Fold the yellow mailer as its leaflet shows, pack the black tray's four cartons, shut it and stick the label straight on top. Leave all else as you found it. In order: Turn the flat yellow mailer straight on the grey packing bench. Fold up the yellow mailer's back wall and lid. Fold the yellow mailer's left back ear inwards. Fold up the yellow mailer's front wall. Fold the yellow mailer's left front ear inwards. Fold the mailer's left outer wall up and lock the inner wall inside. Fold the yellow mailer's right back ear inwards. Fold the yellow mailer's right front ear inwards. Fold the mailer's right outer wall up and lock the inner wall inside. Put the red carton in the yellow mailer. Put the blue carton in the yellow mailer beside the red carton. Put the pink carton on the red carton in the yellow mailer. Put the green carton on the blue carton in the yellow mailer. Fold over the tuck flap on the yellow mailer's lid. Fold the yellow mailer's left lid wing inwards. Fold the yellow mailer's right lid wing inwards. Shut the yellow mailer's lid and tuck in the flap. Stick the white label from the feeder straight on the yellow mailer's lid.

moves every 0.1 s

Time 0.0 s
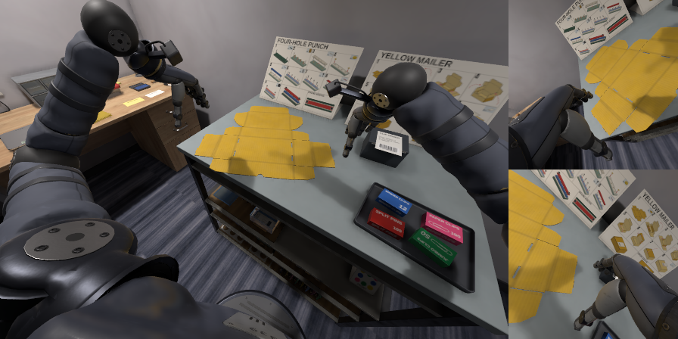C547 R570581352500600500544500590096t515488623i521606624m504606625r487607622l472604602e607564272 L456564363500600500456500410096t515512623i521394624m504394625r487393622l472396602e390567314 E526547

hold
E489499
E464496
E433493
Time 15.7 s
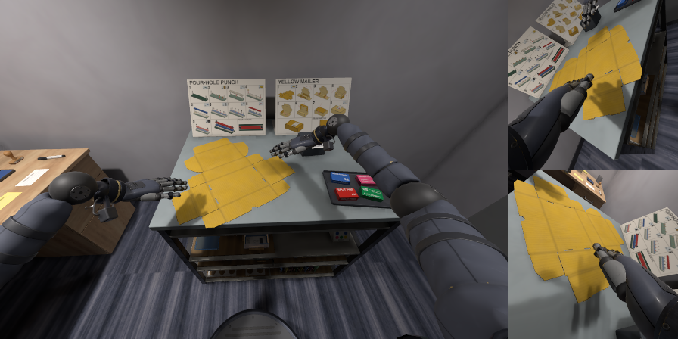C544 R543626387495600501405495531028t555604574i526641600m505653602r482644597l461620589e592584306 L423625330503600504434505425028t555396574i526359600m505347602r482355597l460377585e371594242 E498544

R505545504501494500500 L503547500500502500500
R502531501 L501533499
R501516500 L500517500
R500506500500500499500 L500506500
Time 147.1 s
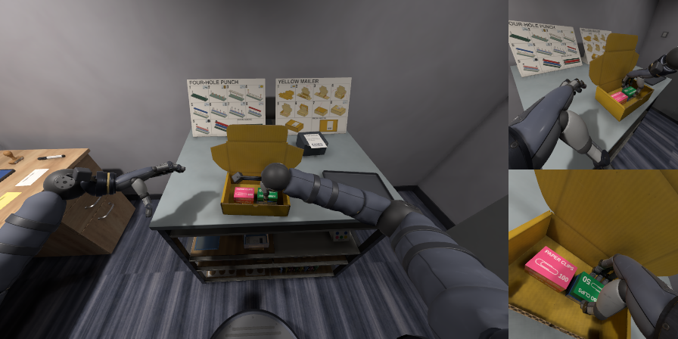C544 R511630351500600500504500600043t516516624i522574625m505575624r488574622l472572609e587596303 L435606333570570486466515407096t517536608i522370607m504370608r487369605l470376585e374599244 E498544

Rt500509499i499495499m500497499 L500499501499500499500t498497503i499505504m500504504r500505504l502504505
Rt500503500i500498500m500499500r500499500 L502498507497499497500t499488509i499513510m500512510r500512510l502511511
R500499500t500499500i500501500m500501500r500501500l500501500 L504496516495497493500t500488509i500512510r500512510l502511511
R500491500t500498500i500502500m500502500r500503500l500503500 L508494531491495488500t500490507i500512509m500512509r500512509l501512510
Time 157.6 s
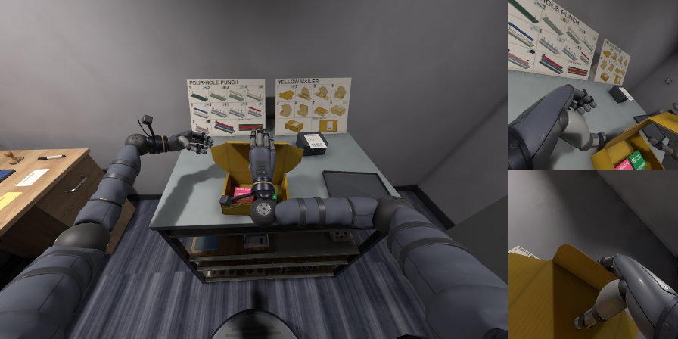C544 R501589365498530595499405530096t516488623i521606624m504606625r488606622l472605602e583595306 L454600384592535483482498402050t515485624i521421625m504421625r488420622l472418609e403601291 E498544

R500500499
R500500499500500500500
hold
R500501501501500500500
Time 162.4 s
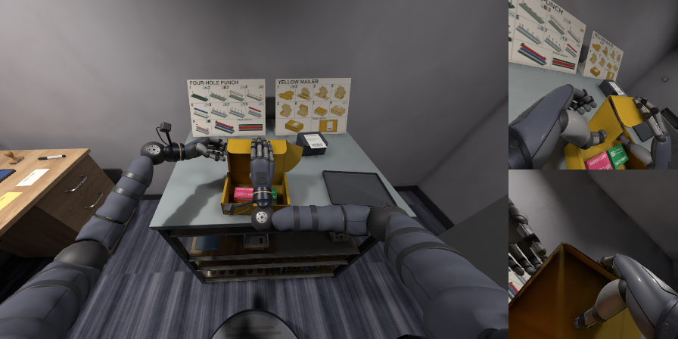C544 R501600368497523597499403523096t516488623i521604624m504606626r487607622l472605602e582599304 L470599372592535483483498402047t516483625i521421625m504421625r488420622l472418609e401608283 E498544

L481501503
Rm501493500 Lt499502500
hold
Lt499501500
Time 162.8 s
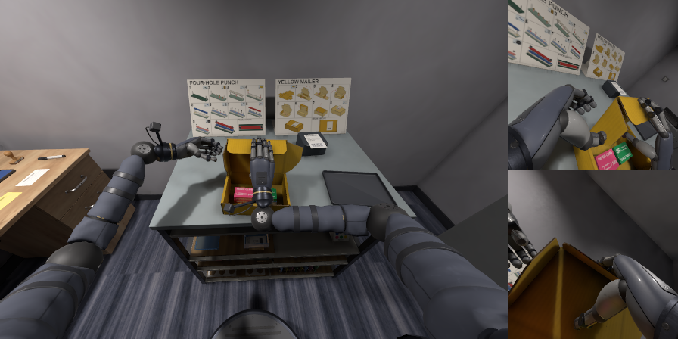C544 R501600368497523597500403523096t516488623i521605624m504606625r487607622l472605602e582599304 L465599372592534483482498402049t515485625i521421625m504421625r488420622l472418609e400607283 E498544

L500501502
Rt499506502i500494503m500495501r501497500l500499501 L499501501t500503500i500498500m500497500r500498500l500498500
R500499501t499517502i500501500m500498501r501489500l500493504 L489500491t500511500i500489500m500489500r500489500l500490499
R500490501t499517501i500503499m500499500r500488500l500492504 L476498478500500501500t500519500i500482500m500481500r500482500l500484496e476498478
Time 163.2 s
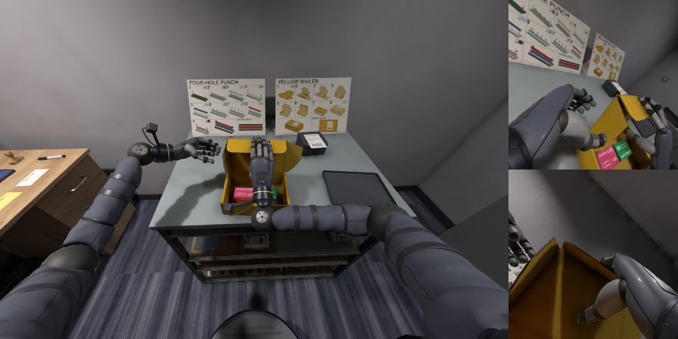C544 R501600368497523597499403523096t515494624i521605624m504606625r488605622l472603603e582599303 L463599371592535482482498402056t515488625i521418625m504417625r488417622l472414609e398607281 E498544

R501483494498500500500t500512500m499500500r500502500l500498501 L476494469502502510500t500524498i500477499m500477500r500479500l500482493
R502480483497499500500t500509500l500505497e509491501 L485491465504506521500t500517498m500483500l500490495
R507482470493498500500t500502500i500498501m500498500r500501500l500507496e515492498 L495489466506507528500i500492499r500491499l500493496
R513485460488498500500t500506500i500494502m500495500r500499500e518494495 L499490470508505530500r500495499l499494497
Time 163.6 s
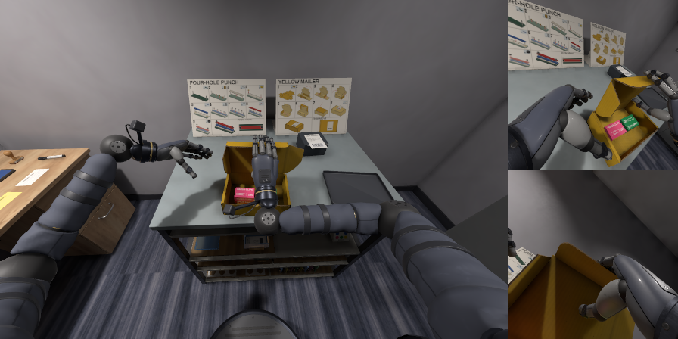C544 R503592359495531595498405531082t515508625i521607624m504605625r487603622l472604602e586596303 L456597355575563480476498403096t515512623i521394624m504394625r487395622l473401605e385599273 E498544

R516490464482498498500t501509499i500491503m500492500r500499500l500503498e520493494 L502490472512502529500
R517494474476498496500t500505500i500499500m500499500r500499500l500501500e519489496 L504490473516498527500r500499500
R518496484472499494500i500495500m500493500r500490500l500494504e517484500 L513491474519495525500
R520498489471499494500i499500500m500488500r500489500l500492505e515481501 L524492476521493523500
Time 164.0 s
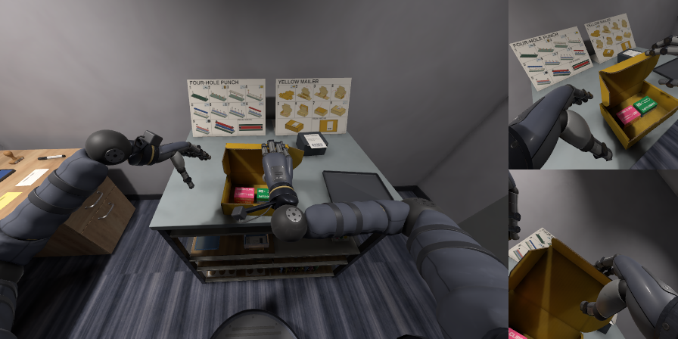C544 R511590348496563577492423563070t515514625i521600625m504599625r487597622l472603603e595592302 L459594344545590502479513403096t515512623i521395625m504394625r487393621l472395602e378590271 E498544

R522499492470498495500t500508500i500498501m500499500r500496500l500491505e517478500 L534492480522493521500
R525501494469498498500t500513499i500498501m500503500e521479496 L540493483523493521500
R530503498470496504500t500513498i500496501m500504500 L545493486524493520500
R536505501472495511500t500508499 L547492490526493517500
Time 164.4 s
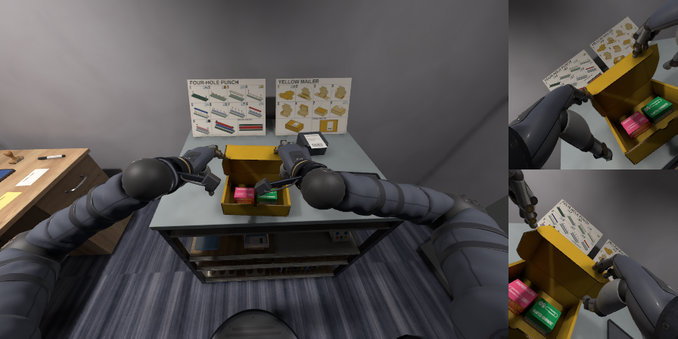C544 R522591344492590544488456589059t515526623i521599626m505601625r487596622l472596607e605583299 L475591338515591538481540410096t515512623i521395625m504394625r487393621l472395602e389593284 E498544

R542508503474494517500t500498500i499497501 L544493497528493510500
R544510505476494521500t500497500i500498500m499496501 L539495503530494501500
R542511508478494523500t500498500i500497500 L533497508531496495500
R539510510480494525500t501502499m500498500 L528499512531497492500e519525492
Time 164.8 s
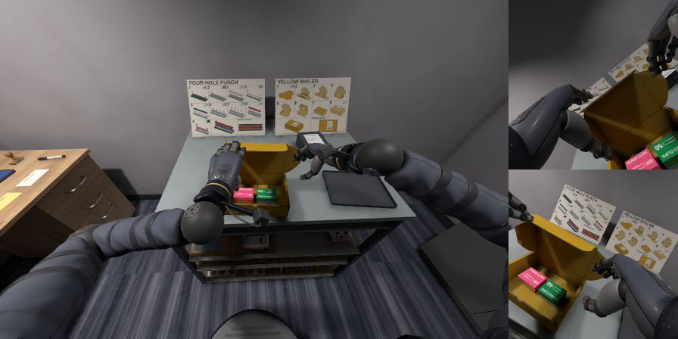C544 R538595345461592510488484598057t515524623i521595627m504598626r487596622l472596607e625577278 L491588341510566574488575435096t515512623i521395625m504394625r487393621l472395602e406603291 E498544

R535508512482494526500m500499500 L525501521531497492500e516519493
R531508514484494526500t500489501i500499499m500495500r500495500l501495502 L523503531529497494500e516514497
R525508522487495528500i500493499m500488500r500489500l501489503 L519505540524499497500e515506503
R518508531490498530500i500492499m500488500r500489500l500489502 L514505546517499498500e513499508
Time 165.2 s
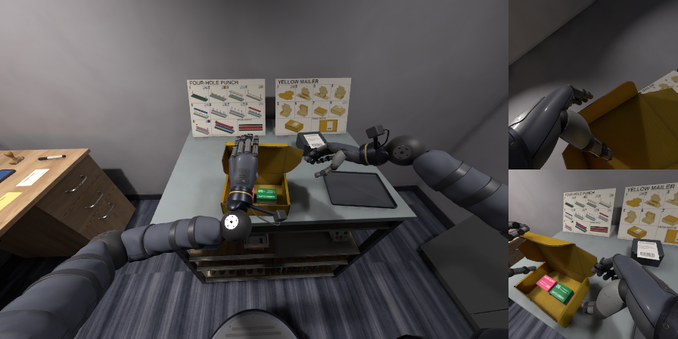C544 R549597351432573489483499599059t515518624i521592626m504592626r488591622l473591609e631575267 L500587353511535593496594465096t515512623i521395625m504394625r487393621l472395602e413609291 E498544

R512508540493501530500i500490500m500488500r500489500l500494501 L507505539506500499500
R510508546494502529500t500499500i500495500m500495500r500495500l500496500 L501507526497500500500
R505506548496502522500i500496500m500495500r500496500 L498505512495500501500
R500504548498502512500i500496500
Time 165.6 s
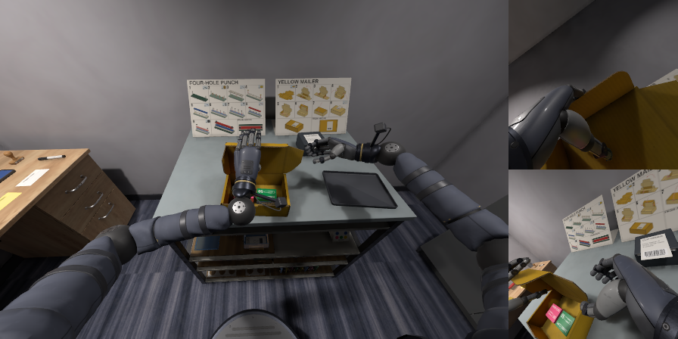C544 R552599372408537485485501599052t515514624i521583626m504581626r488581622l473582610e621589276 L502590365511534594496594467096t515512623i521395625m504394625r487393621l472395602e416608293 E498544

R494502539499501505500t500502500i500499500m500499500
R490502527t500500501i500499500m500499500e481500525 L499500500
R493501514t500499500i500498500
R498499505t500499500i500498500
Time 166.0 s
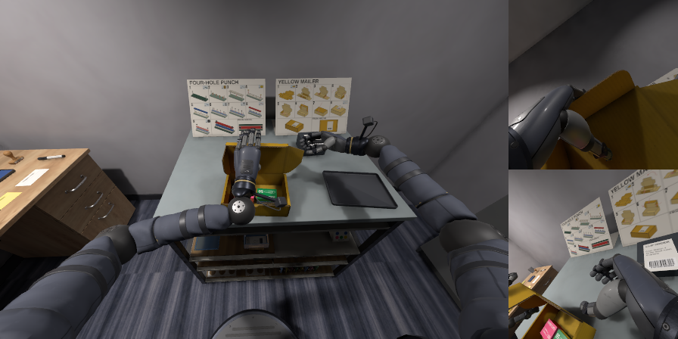C544 R550600382407535485485501599050t515514625i521580626m504580626r488580622l473582610e613591287 L502590365511534593496594466096t515512623i521395625m504394625r487393621l472395602e417607293 E498544

hold
hold
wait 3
L499500500
hold
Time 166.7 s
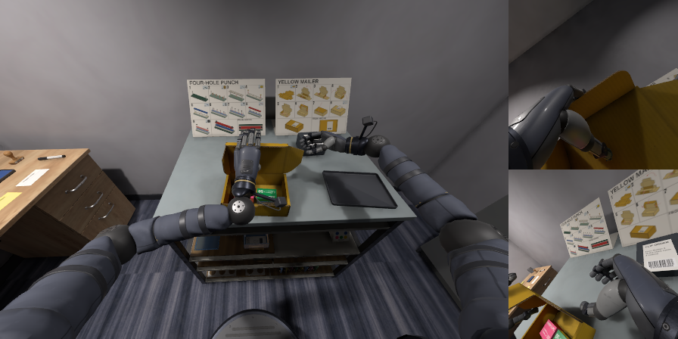C544 R550600382407535486485501599050t515514624i521579626m504580626r488580622l473582610e612591287 L501590365511534593496594466096t515512623i521395625m504394625r487393621l472395602e416607293 E498544

hold
hold
hold
hold
hold
hold
hold
L500500500
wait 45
L500510503503499499500
L501520506506499499500
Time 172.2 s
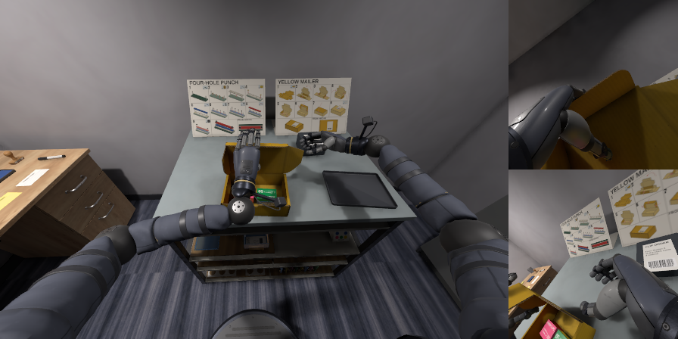C544 R550600382407535486485501599050t515514624i521579626m504580626r488580622l473582610e612591287 L501591366511532594497595468096t515512623i521395625m504394625r487393621l472395602e417608292 E498544

L501524506505500500500
L501522504e502505497
L501519502l500501501e502504498
R500500500 L501515501e502503498
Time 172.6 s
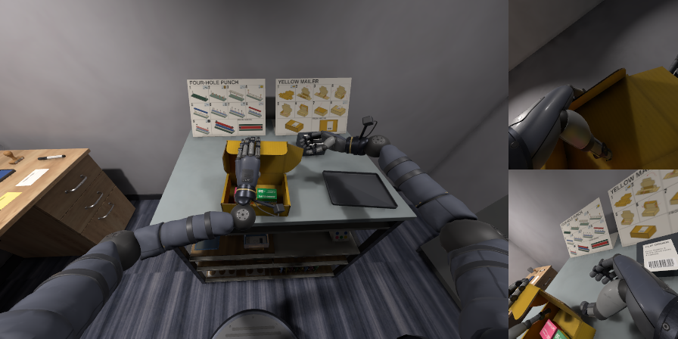C544 R550599382407535486485501599050t515514624i521579626m504580626r488580622l473582610e613591287 L502599367511528596497596473096t515512623i521393624m504393625r487393621l472395602e418611291 E498544

L500512500500500500500
Li500505502
L500508502i500507502m501506501r500504502
Li500508503r500505502l501500500
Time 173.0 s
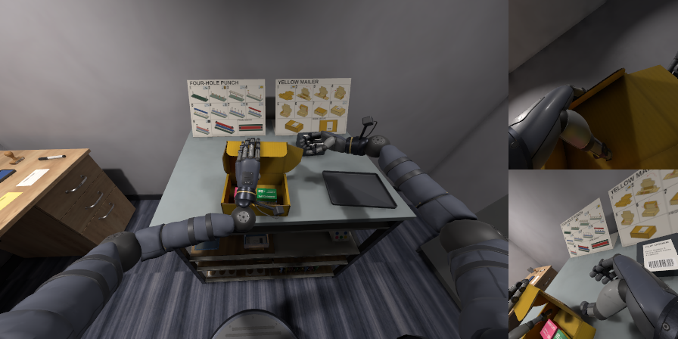C544 R550599382407535486485501599050t515514624i521579626m504580626r488580622l473582610e613591288 L502601367511526596497597474096t515512623i521389622m504389624r487389620l472396602e418611291 E498544

Li500509504m501508502r500506502
R499501501 Li500510504m500509502r500507502
R494501502 Li500512504m500510502r500508502l500501501
R488502503 Li500512504m500510502r500508502
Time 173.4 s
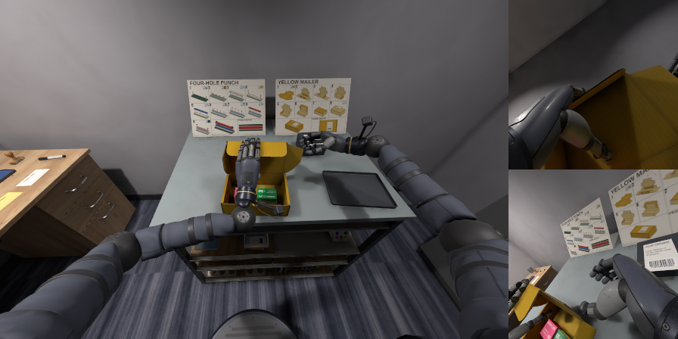C544 R549599383407535486485501599050t515514624i521579626m504580626r488580622l473582610e612591288 L502600367511525596497597475096t515512623i521390622m504390625r487390621l472395602e418611291 E498544

R480502505 Li500513504m500510502
R474503505 Li500513504r501508502
R479502493 Li500513504m501510501r501508502
R488500479 Li500514504m501511501r501508502
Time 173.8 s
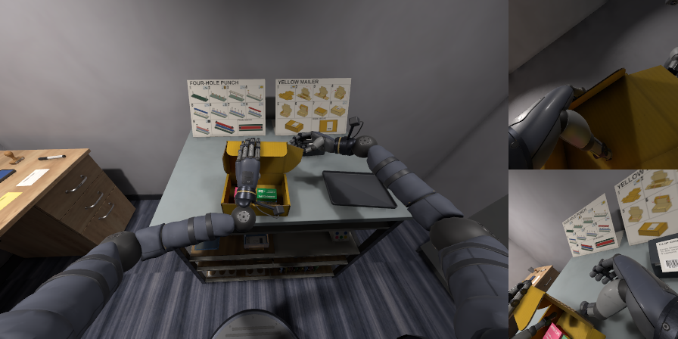C544 R540600383407535486485501599050t515514624i521579626m504580626r488580622l473582610e610592289 L502600367511525596497597475096t515512623i521391623m504391625r488392621l472396602e418611291 E498544

R489499470 Lr500509503
R481499470 Li500515504
R470500479e507497494 Li500514504
R463501492t502494501e497497506 Li500514504m500510502
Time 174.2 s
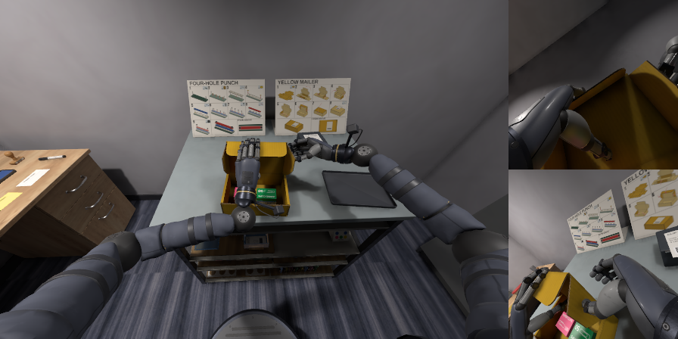C544 R532599371407535486485501599045t514519624i521579626m504580626r488580622l473582610e616592283 L501600367510525596497597475096t515512623i521393623m504393625r487393622l472396602e418611291 E498544

R463502507t502493501 Li500514504
R467502518 Li500515504
R477503522 Lm500510501
R487502521
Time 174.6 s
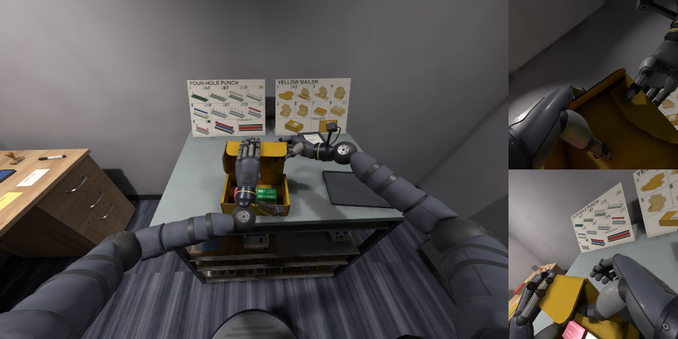C544 R520600374407535485485501599054t514510625i521579626m504580626r488580622l473582610e609593291 L501600368510525596497597475096t515512623i521393624m504393625r487393622l472396602e418611291 E498544

R495502514t502503500 Li500515504
Li500516504r500507501l500500499
Rt502506500
R501501501t501507500
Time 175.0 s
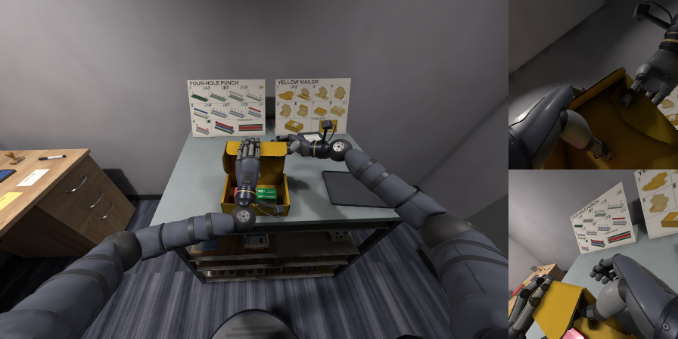C544 R518600378407535485485501599056t515508625i521579626m504580626r488580622l473582610e606593293 L501600368511525596497597475096t515512623i521393624m504394625r487394622l472396602e418611291 E498544

R504500493t501509500 Ll499496498
R509500485t501509499 Ll500500501
R521500481t501507499 Ll500502502
R533500482 Ll501505503
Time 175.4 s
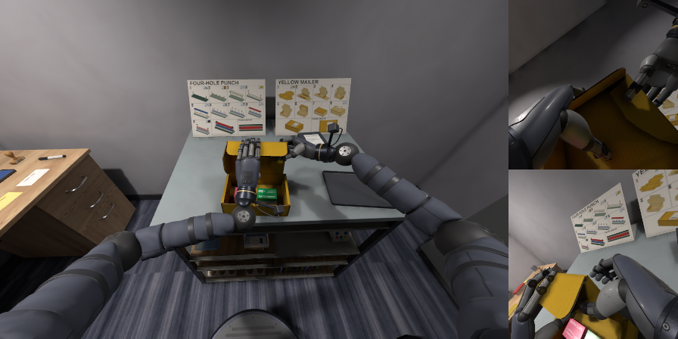C544 R523599372407535486485501599048t516516624i521579626m504580626r488580622l473582610e612592287 L502600368511525596497597475096t515512623i521394624m504394625r487394621l472395602e418611291 E498544

R540500491 Ll501505502
R542501497t499498500e516495482 Lr500506502
R540500489501499499500t499497501 Ll500504502
R536499477504497497500t499496501 Ll500503502
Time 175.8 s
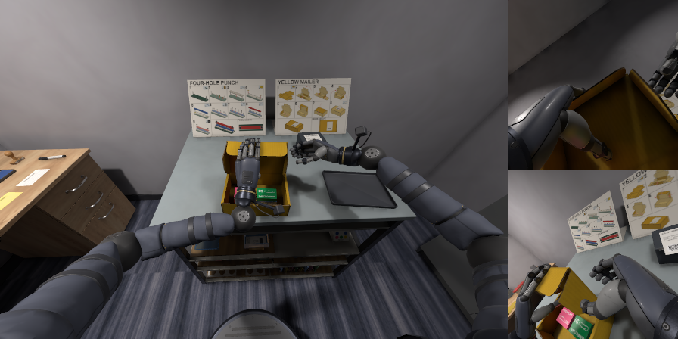C544 R538599368407535486485501599047t516517624i521579626m504580626r488580622l473582610e621590277 L502600367511525596497597475096t515512623i521393624m504394625r487394622l473399604e418611291 E498544

R526501474511491493500 Ll501503502
R516504478518486488500 Ll501503501
R508507483522484485500 Lr501505501
R505509486523484485500
